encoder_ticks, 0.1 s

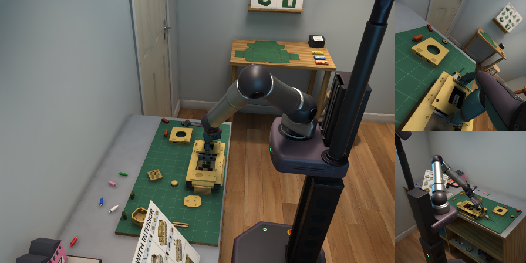R joints -48 55 -47 121 2 24 101, 416 -69 89, 1 0 -100, 1 -100 0, 84, tips 15 -3 125, 23 96 126, 6 96 125, -10 43 56, -22 42 51. Torso joints 799. Base. Camera 291 1112 1010, 12 -81 -58, -99 -15 0
1506,2669,1512,3422,2066,2324,3198,84,15,-3,125,23,96,126,6,96,125,-10,43,56,-22,42,51,799,0,0,2048

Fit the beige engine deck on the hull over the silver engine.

1510,2678,1519,3420,2070,2316,3200,70,16,10,127,23,89,126,6,90,125,-10,44,56,-21,42,51,799,0,0,2048
